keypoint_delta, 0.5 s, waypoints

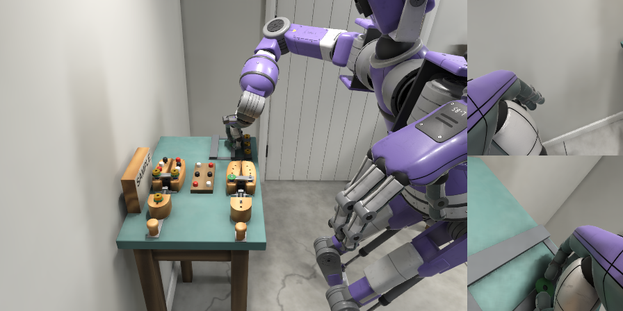R 1 565 988, 0 100 0, -37 0 93, 9, tips 17 29 107, 18 62 108, 6 43 73, -10 41 64. L 172 241 266, 0 100 0, 99 0 17, 96, tips 15 12 123, 21 -106 124, 4 -106 125, -13 -107 122. Base. Camera 573, 0 52 85, 100 0 0

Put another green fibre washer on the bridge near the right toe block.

R509467451497501509504501492t501504498i501495498m500500495r500500496 L500500500 B500500500
